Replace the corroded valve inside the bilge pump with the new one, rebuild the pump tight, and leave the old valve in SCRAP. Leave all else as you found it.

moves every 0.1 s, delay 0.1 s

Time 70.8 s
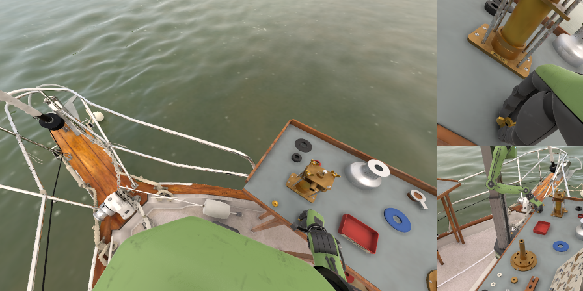C557 R598686270500600500565500576010t515532624i524556626m506558625r490542557e567617182

Rt500496500i500505500m500505500
Rt500490500i501514500m500509500r500499504
Rt500488500i500515499m500508500r500499505
Rt500489500i500514499r500499506
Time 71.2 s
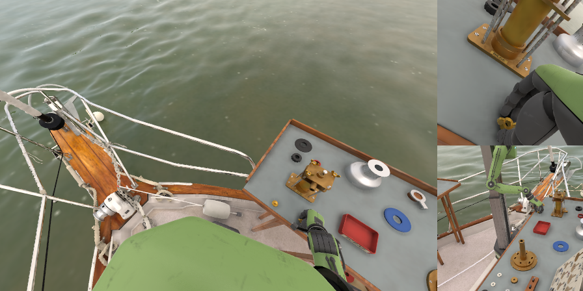C557 R598686270500600500565500576024t515526624i524565625m506566625r490542559e567617182

Rt500492500r500499505
Ri500499501
R500500500i500496501r500499502
R500498500t500502501i500499501
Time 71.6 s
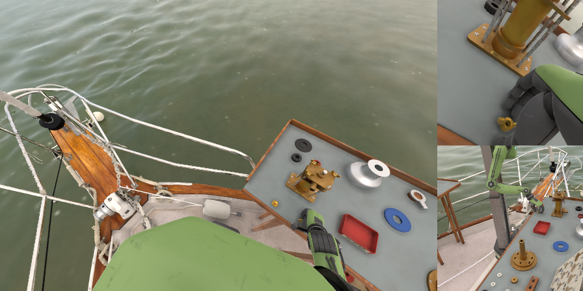C557 R598686270500600500565500576038t515519624i524575625m506569625r490540565e567617182

R500492500500501500500t500503500r500500501
R500484501500502500500t500508500i500499500m500498500r500500499
R499474503500502499500t501512498i499496499m500496499r500500497
R497466506499502499500t500501500i500499500m501500500r500500501
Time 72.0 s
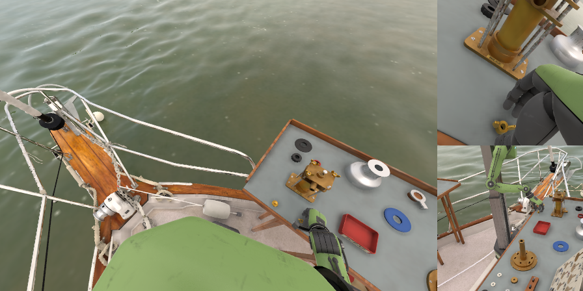C557 R598681270500600500567500574033t515522624i524572625m506569625r490540565e568616181

R494458513499502498500t500503500i500497500m500499500r500500501
R491454519500501498500t499497501i500500501m500503501r500500502
R490453522501501498500i500499500m500502501
R490453523502501498500t500498500
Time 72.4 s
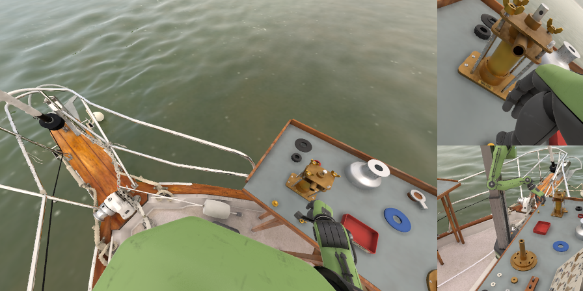C557 R596665275502600499568499573028t515525624i524570625m506568625r490540566e571616183

R492454526502501499500
R495456528502501499500
R499460534502501499500
R504465539502501500500
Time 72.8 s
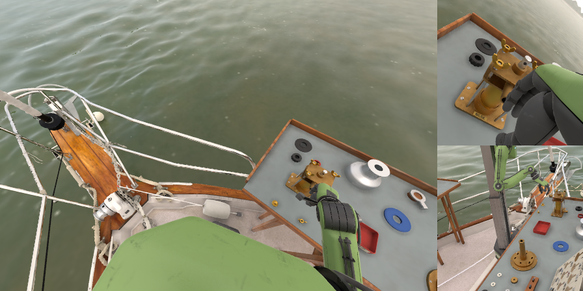C557 R593643288505600503570495572031t515524624i524570625m506570625r490540566e571622197

R508474542
R510483542500500501500
R510494536499500502500
R509503527498500503500
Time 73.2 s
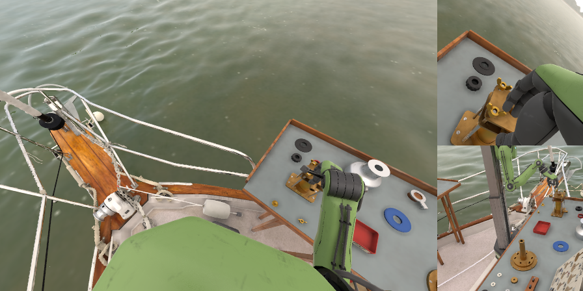C557 R596633305503600504570495571031t515524624i524570625m506570625r490540566e571626221

R506513516497499502500
R503519507498499501500
R501518501499499501500
R500514499500499500500
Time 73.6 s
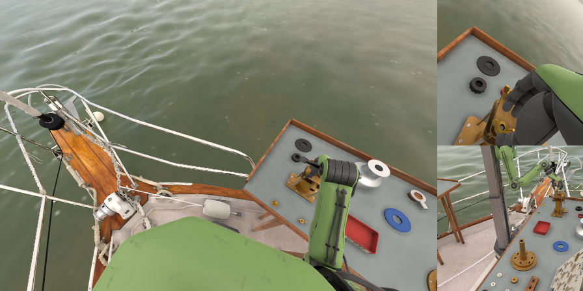C557 R598639311500600500569500572031t515524624i524570625m506570625r490540566e569626230

R499508499
R499504500
hold
R500500500
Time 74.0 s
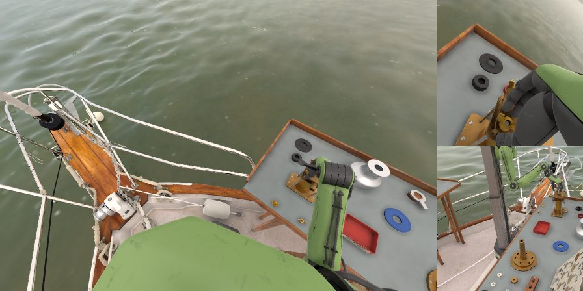C557 R598642311500600500569500573031t515524624i524570625m506570625r490540566e568627228

Rt500504500i500496500m500495500
Rt500505500i500495500
Rm500494500
Rt500504500i500495500m500494500
Rt500503500i500495500m500495500
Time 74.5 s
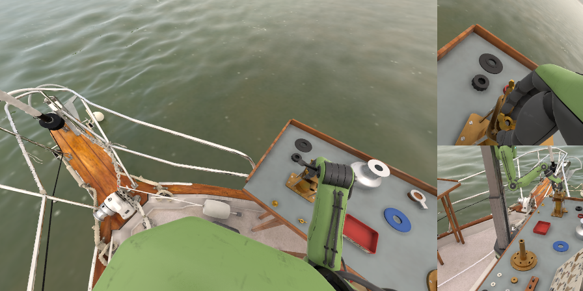C557 R598642311500600500569500573022t515528624i524565625m506565626r490540566e568627228

Rt500503500i500495500m500494500
Rt500503500i500495500m500494500
Rt500504500i500495500m500494500
Rt500499500i500495500m500499499
